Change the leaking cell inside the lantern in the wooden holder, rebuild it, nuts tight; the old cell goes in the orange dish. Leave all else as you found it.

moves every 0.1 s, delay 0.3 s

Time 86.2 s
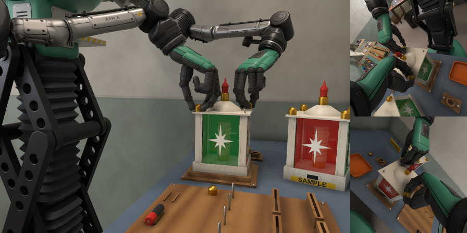C507 R513514408499600500600501503010t515533624i524559625m506558624r490540564l479539558e423481355 L545515426500600500577499563010t515465624i523441625m506440624r490460564l479461558e501458483

R501499500501440500500r500500497l500500498 L500499500499439500500t502482493i499509497m499508496r499500497l500500498
R501499500501439499500r500500497l500500498 L500499500499439499500t502482494r499500497l500499498
R501499500501437499500e541486514 L499498500499438499500m500508496e458523502
R501499500501437500500i498491497r500501498l500501498 L499498499499437499500r500499498l500499498
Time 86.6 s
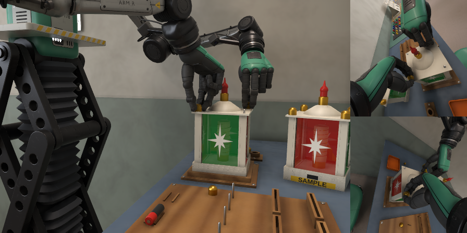C507 R513514407499600499563501578009t517535624i524559625m506558624r490540561l479540555e431470338 L544515426499600501502499600009t515465624i524441625m506441625r491460561l479461555e486470500

R500499501501439501500 L500498499499439499500
R500498500501459500500 L501498500499458499500
R500498500501482500500t499516494r499501499l500501499 L501498500r500499499l500499499
Rt498513495i499491497m500494498
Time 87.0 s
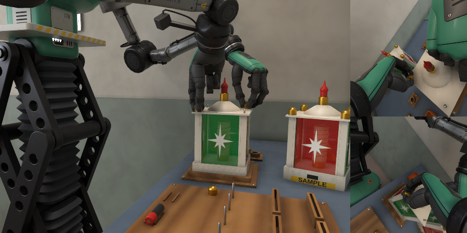C507 R513514407500600500482500598009t517535624i523560625m506558624r491540558l479541553e447462342 L544515426499600500425499566008t515465624i524441625m506441624r490459558l478460552e470480502

Rt499515495r499501499l500501499 L500498500501500500500
Rt499516494m499493497r500501499 Lr500499499l500499500
Rt500516494r500502499
Rt500513495i498493497m500494497 Lt501486495i498507498m500506498
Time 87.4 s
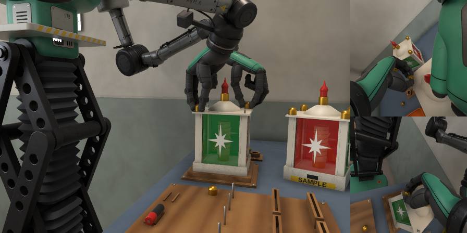C507 R513514407500600501457499590009t516535624i524559625m506559625r490541557l478542552e455459348 L544515426500600499411500545008t516465624i524441625m506441624r490458557l478459551e463483495

R499498501t500505498i499497499m501498499r499500500 Lt500495498i499503499m500502499
Rt500499500i500501500m501501500r500499500 L500498499t500501500i500499500m500499500r500501500l500501500
Rt500499500m500502500 Lt500501500i500499500
R499498500500503500500t500499500i500502500m500502500r500499500 L500499500500503500500t500501500i500498500m500498500
R499498500503522498500t500499500i500503500m500502500 L500499500500522504500t500501500i500498500m500498500
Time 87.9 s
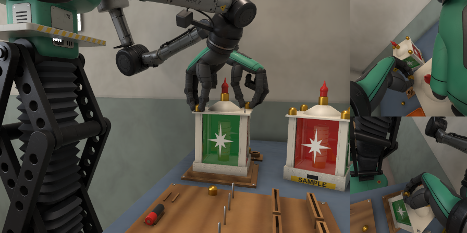C507 R513514408500600501457499590010t516534624i524559625m506559625r490543556l478542551e455459348 L544515426500600500411500545010t516466624i524441625m506440625r490458556l478458551e464483495

R499499499506545497500t500498500i500503500m500503500 L501499500500545508500t500502500i500497500m500497500
R498500499505559497500m500502500 L501498500500558507500e542478517
R499499500502561498500 L500498500500561503500m500499500r500500502l501500501
R499499501501559499500i500501500m500501500r500499502l500500502 L499499499500560501500t500501500i500499500m500499500r500501504l501502503
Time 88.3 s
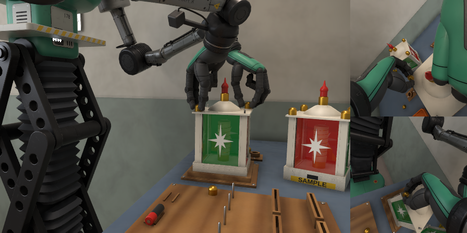C507 R513513408502600503475498597016t516531624i524562625m506562625r490541556l478542551e452461345 L544515425497600501421497561015t516468624i524438625m506438625r490459556l478459551e466482497

R499499502501558500500t500499500r500499506l501498505 L500499500500559500500t500501500r500501503l501501505
R499500502501559500500i500501500r500499505l501497504 L500500500499559501500r500501506l500501503
R501499502500561500500t499499500r500500508l501498505 L500500500500561501500t499500500l500500506
R501499500501563502500t499504500i500496500m500496500r500500505l500499505 L500500501498563500500t500495500i500505500m500504500r500500505
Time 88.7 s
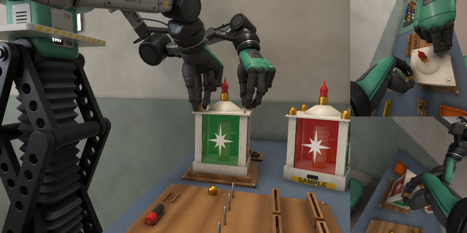C507 R513514407506600501555496584018t516530624i524564625m506564625r490541557l478542552e433467336 L545515425495600506492494599018t515470624i524436625m506436625r490459559l478460553e483473500

R502500499503564505500 L500500501494563500500l501500503
R501500499503549505500i500495500m500496500 L500500501493548501500i499505500m500504500
R501500500501525503500t501500500i499500500m500501500 L500500501496524501500t500499500i499500500m501500500
R500500500499492501500t501505498i499498499m500499499r500500499l501500499 L499500500499492501500t499494498i499502499m500501499r500500499l500500499
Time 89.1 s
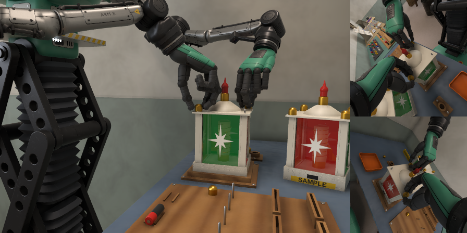C507 R513514408504600499599497514016t515531624i524562625m506562625r490540566l478539559e423478348 L545515426501600505570496571015t515468624i524438625m506438625r490460565l478461559e497462489

R500501500499462500500t502511497i499496498m500496498r500500497l501500497 L499500500500462500500t500489496i499505498m500504498r500500497l500500497
R499500500500444499500t502513496i499494498m500494498 L499500500500443500500t500488496i499506498
R500499499501438499500r500500497l501500497 L499500500499437500500t501488496m500505498r500500497
R500499499501437499500t500512497r500500497l501500497 L499499499499437500500t502488496m500506498r500500497l501499498e456530536
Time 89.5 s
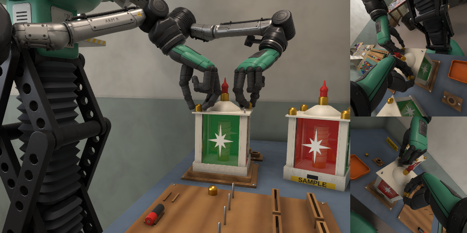C507 R513514408499600500600501495013t515533624i523560625m506561624r490540565l479539559e422483359 L545515426500600500582500557012t515467624i523440625m506439625r490460565l479461559e501457482

R501499499501437499500 L500499499499437500500t502487496i499506498l501499498
R501499499501437499500r500500497l500500498e538477493 L500499499499437500500r500500497l501499498
R501500500501436500500t499511496r500501497l500500498 L500499499499437499500r500500497l500500498
R501500501501436500500 L500499499499437499500e458524488
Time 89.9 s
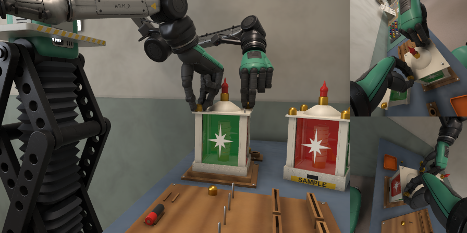C507 R513514408500600499569501572010t516534624i523560625m506560625r490540561l479539555e429473341 L544515426500600501510499600010t515465624i523441625m506439625r491460561l479460556e487470499

R501499501501436500500r500501498l500501498 L500499499499437500500r499499498l500500498
R500499501501451500500 L500499500499452500500
R500499501501475501500 L501499500500475500500t502488496i499505498
Rt499505498i500497499m500498499 Lt501494499i500502500m500503499
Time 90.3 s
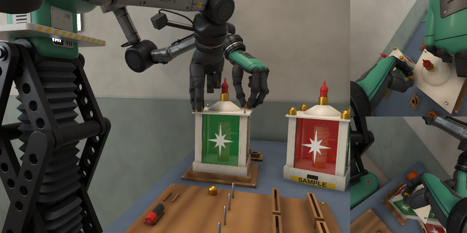C507 R513514407500600499489501599010t516534624i523559625m506560625r490541558l479539553e445464342 L544515425500600500430500571010t515465624i524441625m507439625r491460558l479460553e470479502

Rt500499500i500501500m500500499r500500501l500499501 L500499500t499500500i500499500m500499500r501501501l500500501
R500499500502515498500m500501500 L500499500501516502500t500501500
R499499500505539497500t500499500i500502500m500502500 L501500500500540506500i500498500m500498500
R498499499506556497500t500499500i500502500m500503501 L502499500501556507500t500502500i500498500m500498500e542479521
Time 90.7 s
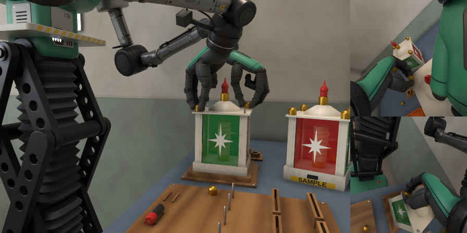C507 R513514408500600500457500590011t516533624i523559625m506560625r490541557l479540552e454460348 L544515425500600499410500544011t515466624i524441625m507439625r490459557l479459552e463483494

R498499499504560498500m500502500 L501498500501561505500i500498500m500497500
R499499500501560499500 L500499500500561502500m500499500
R499499501500560500500i500501500m500501500r500500502l501500502e459520502 L500499500499561501500i500499500
R500499502500561500500t500499500 L500500500500561501500t500501500i500498500r499500503l501501502
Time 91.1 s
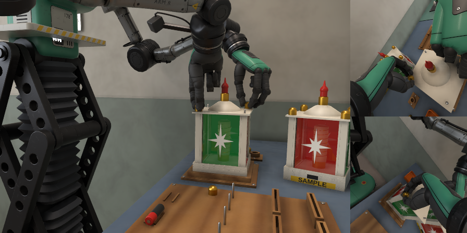C507 R513514408505600504511496599016t516531624i523562625m507562625r490541558l478539553e442465341 L545515425494600503447494585016t515469624i524438625m507437625r491460558l478459553e473479500

R501499502500562499500t499499500i500501500 L500499500500562501500t500502500l501502503
R501499501500563501500t499503501i500497501m500496501r500500506l500500505 L499500501498563501500t500495500i500504500m500505500r499499507l500501506
R502500499503563504500 L500500501494564500500t500495500i500504500
R501501499504553505500t500504500i500495500m500495500 L500500501493552501500t500495500i500505500m500505500l500500503
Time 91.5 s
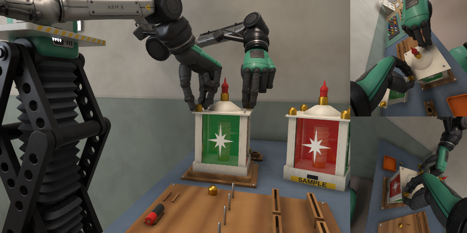C507 R513514408506600499581496558018t516531624i523563625m507563625r490541560l479539555e426473340 L545515426497600508528494596018t515469624i524437625m507436625r490460560l479460554e489469496

R501501500502530504500i500499499m500499499 L500499501496529501500t500497499i499500500m500501500r500500501
R500500500499499502500t501508497i500497498m500498498r500500499l500500499 L499499500499499501500t500492497i499502499m500502498r500500499l500500499
R500500500499467500500t502513495i499495498m499495497r500500497l501500497 L499500500500467500500t501487495i499505498m499505497r500500497l501500497
R500500500499447499500t502514495i499494498 L499500500499446500500t501486495m499506497
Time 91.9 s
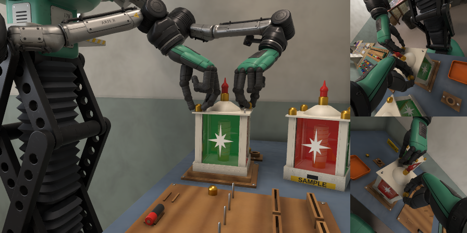C507 R513514408501600501599499485013t515532625i523560626m507560626r490541566l479539559e419484361 L545515426500600500587500549012t515467625i524440625m507440626r490460566l479461560e501458482

R500499500500438499500r500500497l501501497 L499499500499438500500i499505499r500500497l501499497
R500498500501437499500r500500497 L499498499499437500500i499505498m500506498r500500497e456532537
R501498500501437500500l500500498 L499498499499436500500l500500498
R501498500501437500500t500512497r500500497l500500498 L499498499499436499500r500500497l500500498
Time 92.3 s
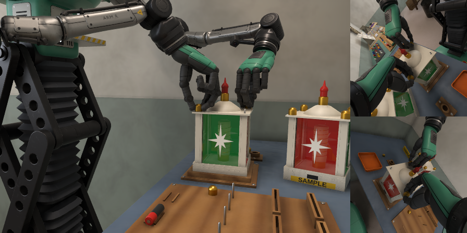C507 R513514408500600499595501532009t516534624i523559625m506558624r490541563l479539557e421481354 L545515426500600500555500583010t515465624i524441625m506440625r490460563l479461557e496463489

R501498500501436499500l500500498e543480503 L500498499499437499500e456524508
R501498501502436499500t499512496r500501497l500501498 L500498499499437499500r500499497l500499498
R500499501501436500500 L500498499499437499500
R500498501501447500500 L500498500499447499500
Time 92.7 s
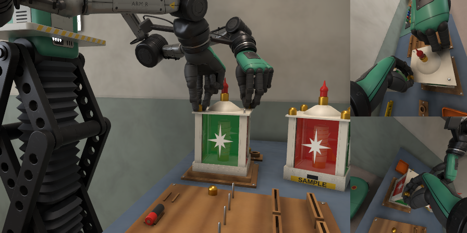C507 R513514407500600499537501593009t516535624i523560625m505558624r490541560l479540554e434470341 L544515426499600501471499596009t515465624i524441625m506440625r490460560l479460554e479474502

R500498501501470501500i499494498r499501498l500501499 L500498500500470499500m500506497r500499498l500499498
Rt499506498i499496499m500498499r500500499 Lt501493498i499503499m500504498r500499499l500500499
R499498501500499500500t500501500i500499500m500499500r500500501l500500501 L500498500t500499500i500501500m500501500r500500501l500500501
R499498501501511499500t500499500i500501500m500501500l500499501 L501498500500511501500t500501500i500499500m500499500r500501501
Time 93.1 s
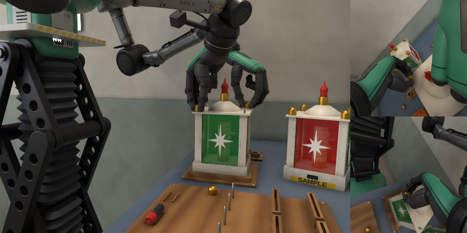C507 R513514408501600500460500592009t516535624i523560625m505559624r491541557l479541552e452463348 L544515425499600499412500548009t515465624i524441625m506440625r490459558l478459553e464483496

R499499500505534497500t500499500i500502500m500502500r500500501 L501498500500534505500t500501500i500498500m500498500e524489516
R499499499506554496500t500499500i500503500m500503500 L501498500500553507500t500501500i500498500m500497500
R498499499504562498500 L501498500500562505500t500502500i500498500
R498499500501563499500t500499500 L501498500500563502500e544476501
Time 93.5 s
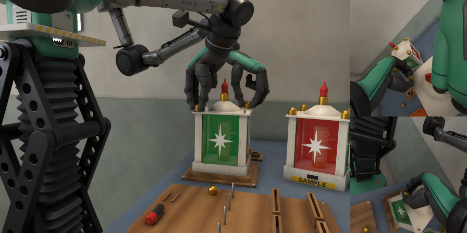C507 R513514408501600501467499594013t516532624i524560625m505559625r490542558l478541553e452462349 L544515425498600500416498554013t515467624i524439625m506439625r490459558l478459553e464483494

R499499501500563500500m500501500l501500501e456521502 L501499500500563501500i500500499
R500499502500563500500t500498500m500501500r500500502 L500499500500564501500t500501500i500499500m500499500r500500502l500500502
R501499502500563499500i500501500m501502500l501498503 L499500500500564501500t500501500r500500504l500500503
R501499501501563501500t500505500i500496500m501497501r500499508l500499506 L499499500498563501500t500496500i500502501m500505500r500500508l501502506
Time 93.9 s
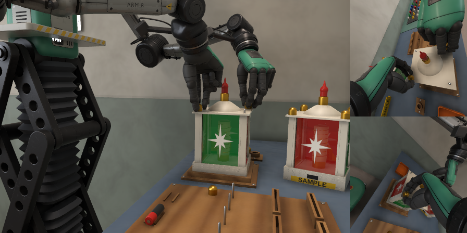C507 R513514407506600501549496587016t515531624i524563625m505562625r490542558l478540553e432470339 L545515426495600505484494599017t515469624i524437625m506437625r490459558l478459553e480475500

R501500499503563504500t500505500 L500500501494563500500
R501501499503553506500i500496500m500496500e498515551 L500500502493552501500t500496500i500504500m500505500r500500504
R501501500502530504500t500503499i500500499m500500499 L500500501495529501500t500499500i499500500m500501499
R501500500500499501500t502508497i499498499m500498498r500500498l500500499 L500500500498499500500t500494498i499502499m500503498r500500499l500500499
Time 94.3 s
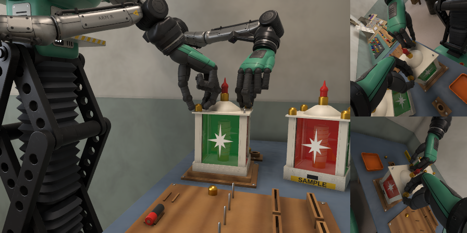C507 R513514408504600499598496519015t515532625i524562625m506562625r491540563l479539557e419481352 L545515426500600506566496575015t515468624i524438625m506438626r490460564l478461558e496464488

R500500500499467500500t502513496i499496499m500496498r500500497l501500497 L500500500500467500500t500488496i499504498m500506497r500500497l500500497
R500500500499447499500t502514496i499495499m500495498 L499500500500446500500l501500497
R501499500500438499500r500500497l501501497 L499499500500438500500t500492497i500503499m500505498r500500497
R501499500501437499500i499495498r499500497 L500499500499437500500t501490497m499506498r500500497l501499497
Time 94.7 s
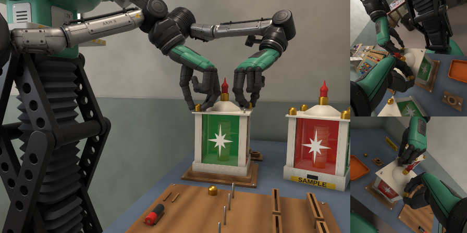C507 R513514408500600501600500492012t515533624i523560625m506560624r491540565l478539559e419484364 L545515426500600500584500554012t516466624i523440625m506440625r490460565l479461559e501457481

R501499500501436499500l500500498 L500499500499437500500t502489496m499506497e454529529
R501499500501437499500r500500497l500500498 L500499500499437499500t502487496i499504499m499507497r500500497
R501499500501437500500e544480503 L500499500499437499500r500500497l500500498
R501499501501436500500t500512496i499494498r500501497l500501498 L500499499499437499500l500500498e457523490
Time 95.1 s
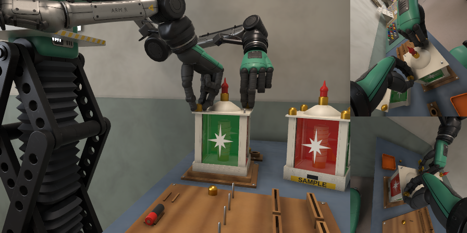C507 R513514408500600499573501569010t516534624i523560625m507559624r490540561l479540555e426476345 L545515426500600501514499599010t515466624i524441624m506440625r490460561l479461555e488470497

R500500501501436500500 L500499499499437500500t500489496r499499497
R500499501501448500500 L500499500499448499500
R500499501501471500500r500501498l500501498 L500498500500470499500l500499499
R500499501500490500500 Lt500490497i499504499m500506498r500499499
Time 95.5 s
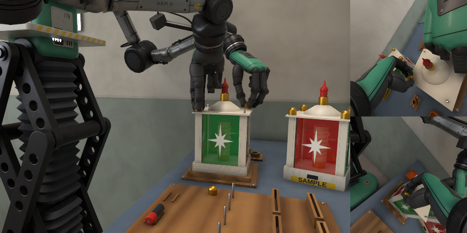C507 R513514407500600500493500600010t516534624i523560625m507559624r490541558l479541553e443467344 L544515425500600500433500574010t516465624i523440625m506440625r491460558l479460553e470480500

Lt500492498i500502499m500505498l500499499
Rr499501499 Lt500491498i500503499r500498499l500499499
Rt500507498i500496499m500498499r500501500 Lt500495499i500502500m500503499r500499500
R499499500t500501500i500499500m500499500r500500501 L501499500t500499500i499500500m500501500r500501500l500500501
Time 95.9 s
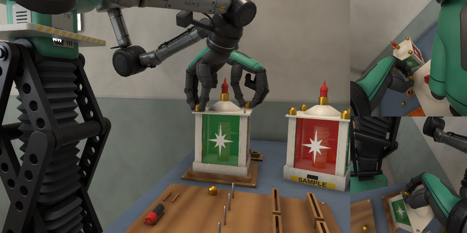C507 R513514408500600500457500590010t516534624i523560625m507559624r490542556l478542551e453462350 L544515425500600500410500544010t515466624i523440625m506440625r490458557l479459551e461484492

Rt500499500i500501500m500501500r500499500 Lt500501500i499499500m500499500l500501501
Rt500499500i500502500m500502500 Li500498500m500498500
R499500500501511500500t500499500i500503500m500503500 L500500501500511502500t500501499i500498500m500497500
R499500500503534499500t500499500 L501500500500534506500i500498500
R499500499503553498500i500501500 L501499500500553508500t500501499i500499500e541481522
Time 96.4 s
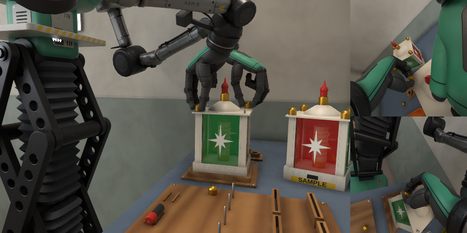C507 R513514408500600500457500590013t516533625i524561625m507560625r490542557l478542551e454462350 L545515425500600500411500545013t516468625i523440625m506440626r490459556l478459551e462484492

R499499499502562499500 L501498500500562505500
R499499500501563500500t500498500m500501500r500500502l500498502 L500499500500564502500
R499499501501563500500i500501500r500499506l501498505e456519500 L500500501500564501500t500501501i500499500m500498500r500500503l501501502e543475490
R500499502500563499500m500501500r500499505l500499504 L500499501500563501500r500500504l501501504
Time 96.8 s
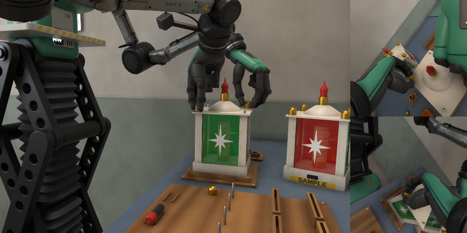C507 R513514408502600502496498600017t516531625i524563625m507563625r490541556l478542551e443467344 L545515425494600502435495576017t516469624i523437625m506437626r490459556l478459552e471480498

R501499501500563499500m500501500l500499503 L499499499500563501500i500499500r500501503l501501503
R502499500500563500500t500506500i500496501m500496501r500500505l500499505 L499500500498563500500t500497500i500504500m501506499r500501507l501501506
R501500500501564503500 L499501501494564501500t500495500
R501499500502553503500i500495500m500495500l501500503e496516548 L500500502493552501500m500505500
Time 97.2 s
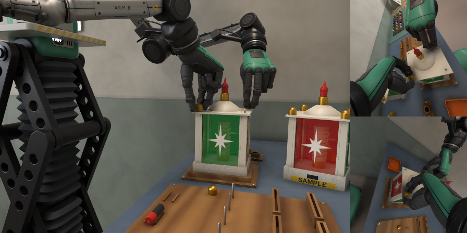C507 R512514408503600500574498567020t515529625i524564625m507564625r490540561l478540555e426475343 L545515426496600507517494598019t515470624i523437625m506436626r490459559l478460554e488470495

R500499500501530502500t500503499i500498499m500499499 L500499501496529501500t499500500i500499500m499500500
R501500500499499500500t501507497i499497498m499498498r500500499l501500499 L500500501499499500500t500495498i500502499m500502499l500499499
R500500500499467500500t502513496i499495498m499496498r500500497l501500497 L499500500500467500500t500490496i499505498m500505497r500500497l500500498
R500499500500446499500t502515495i499494498m500495498 L499500500499446500500t500491497i500504499m500504498l501500497
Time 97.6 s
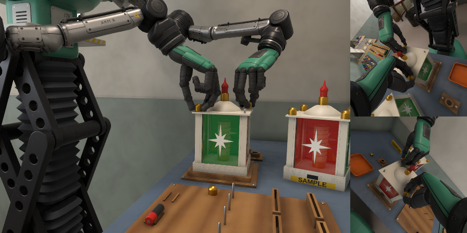C507 R513514408500600501600500490012t515533625i524561626m507560626r490540566l478539559e419484362 L545515426500600501585499553013t516468625i523440625m507440625r490460566l479461559e501458481

R500498500500438499500r500500497l501500497 L499499500499438500500t501491497i499504499m500505498r500500497l501500497
R500498500501437499500i499494498m500495498r500500497l500500497 L500499500499436500500t502489497r500500497
R501498500501437500500t500513496 L500499500499436500500t502488497i499504499m500506498r500500497l500500498e453529528
R501498500501437500500r500500497l500500498 L500499500499436499500r500500497l500500498
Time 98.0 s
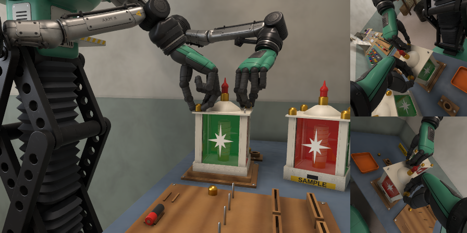C507 R513515408499600500598501522009t516535624i524559625m506558624r490540563l479539557e421481354 L545515426500600501564499577011t515467624i523441625m506440625r490460564l479461558e496464488

R501498501501437499500l500501498 L499499500499437499500i499505498m499506497r500500497l500499498
R501498501501436499500t500512496r500501497e545483516 L499499499499437499500i499506498l500499498e456523490
R500498501501436500500 L500499499499437499500
R500498501501447500500l500501499 L500498500499448499500r500499498l500499498
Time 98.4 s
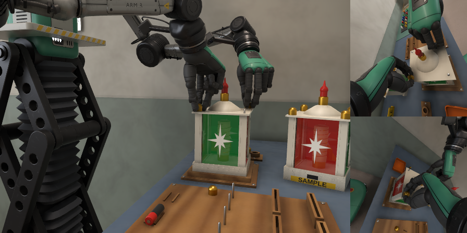C507 R513514407499600499546501589009t516535624i524559625m506559624r490540560l479539554e434470341 L545515426500600501481499598010t515465624i523440625m507440625r490460560l479461555e478475500

R500498501501471500500r499501499l500501499 L500498500500471499500e486507483
Rt500507498i499497499m500497499r500501499 Lt501494498i499503499m500503499r500500499
R499498501500499501500t500501500i500499500m500499500r500500501l500499501 Lt500499500i500501500m500501500r500501501l500501501
R499498500501511500500t500499500i500501500m500501500r500499501l500499501 L501499500500511502500t500501500i500499500m500499500
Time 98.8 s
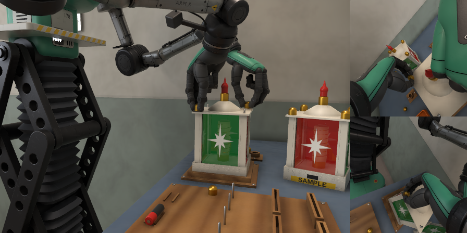C507 R513514408501600500464500593009t516535624i524559625m506559624r490541557l479540552e452463348 L544515425500600500415500552010t515466624i523440625m506441624r490460558l479460552e462484493

R499499500502534499500t500499500i500502500m500502500 L501499500500534506500t500501500i500498500m500498500
R499499499503554498500t500499500i500502500m500503500 L501499500500554508500t500502500i500498500m500498500
R499499499502562499500t500498500i500503500m500503500 L501498500501562505500i500497500m500497500
R499499500501563499500t500498499 L500498500500563502500i500499500
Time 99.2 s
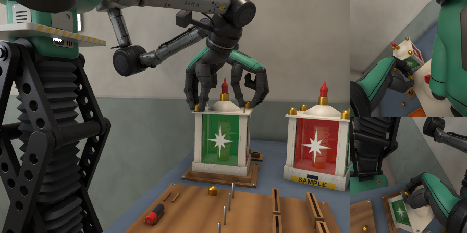C507 R513514408500600501461499592011t516533625i524560625m506559625r490541558l478540552e453462349 L545515425499600500413499549012t515467624i524440625m506440625r491460558l478460552e463484493

R499500501501563500500r500500501l501500501 L500499500500564501500t500501500i500499500m500498500r500500502l501500502e542476489
R499500502501563500500t500498500m500502500r500500504l501499504e461525515 L500500500499564501500t500502500i500499500r500500503
R500500502500563500500i500501500r500499504 L499500499499564501500l500499504
R501499501500563501500t500504500i500496500m500496500r500500507l500499506 L499500501498563501500t500495500i500504500m501504500r499499506l500501506
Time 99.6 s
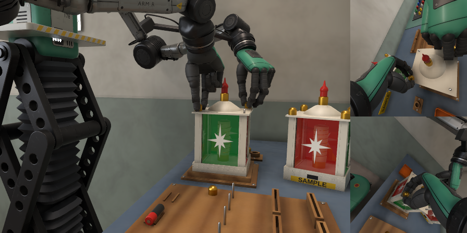C507 R513514407503600501539498592017t515531624i524563625m506563625r490541558l478540553e434469340 L545515425494600505473493596017t515469624i524437625m506437625r491460558l478460553e480475499

R502499499501564502500t500505500m500496500l500500504 L499499502495563500500t500495500i500504500
R501500499501553503500i500495500m500496500 L500500502493552501500t500495500i500504500m500504500
R501500500500530501500t500501500i499500500m500501500 L500500501495530501500t500499500i500499500m500501500
R501500500499499500500t501505498i499499499m500499499r500500499l500500499 L500500500498499500500t500493498i499502499m500503499r500500499l500499499
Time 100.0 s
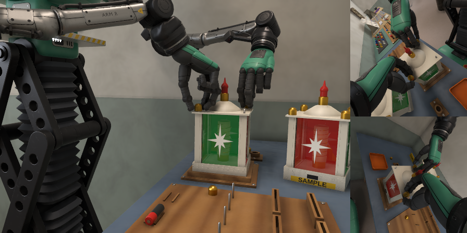C507 R513514408502600499595498530018t515530624i524563625m506563625r490540563l479539557e421480351 L545515426499600507558495581018t515470624i524437625m506437625r490460562l479460557e496464488

R500500500499468500500t502511496i499496498m500497498r500500497l501500497 L500500500500467500500t500488495i499505498m500505497r500500497l501500497
R500500500499446500500t502514496i499495498m500495498 L499500500500446500500t500486495i499506498m499506497l501500497
R500499500500438499500r500500497l501501497 L499499500500438500500t501489496r500500497l501499497
R500499500501437499500i499494499r500500497l501501497 L500499500499437500500t501488496r500500497l501499497
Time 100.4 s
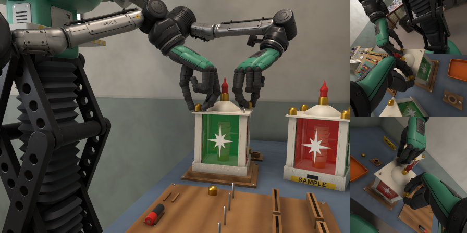C507 R513514408500600501599500486014t514532624i523560625m506561625r490540566l478539559e419484363 L545515426500600500587500549012t516467625i523439625m506439625r490460566l478461560e501458480

R501499500501437499500i499494498r500500497 L500499500499437500500
R501499500501436500500m500496499r500500497l500500498 L500499500499437500500r500500497l500500498e454525518
R501499500501436500500t500511497r500500497l500500498e544480503 L500499499499437499500l500500498
R501499500501436500500 L501499499499437499500r500499497l500500498
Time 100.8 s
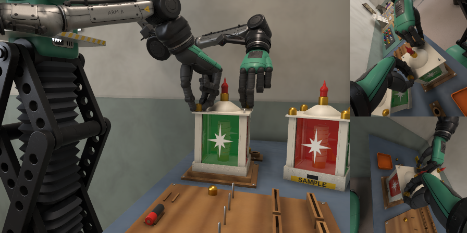C507 R513514408500600499579501561010t516534624i523560625m506559624r490540562l479540556e426476345 L545515426500600501525499597010t515465624i523440625m506440625r490460562l479460556e488470497

R500499501501437500500t499510496i499493498r500501497l500501498 L501499499499437499500e460522474
R500498501501448500500 L501498500499448499500r500499498l500499498
R500498500501471500500 L501498500500470500500
R500499500t500506498i500497499m500498499 L501499500501490500500t500493498i499503499m500503499
